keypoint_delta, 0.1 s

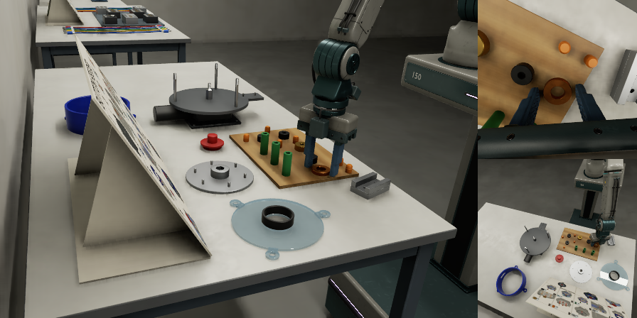R 192 408 860, 0 100 1, 78 1 -62, 50. Base. Camera 431, 2 42 91, 100 -4 0

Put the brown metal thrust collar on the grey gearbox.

R500502500500499500500499500
